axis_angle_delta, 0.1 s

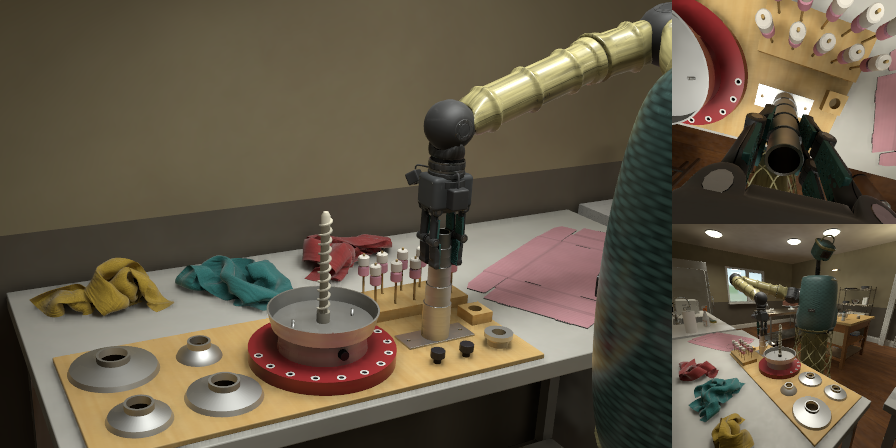R 556 -275 174, -1 0 -100, -50 -87 0, 33. Base. Camera -53 1019 715, 51 -79 -33, -84 -55 3

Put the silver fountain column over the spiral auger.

position: 0.1 0.1 1.6; rotation: -0.52 -0.57 0.63 0.1; gripper: 2.0
base: 0.0 0.0 0.0
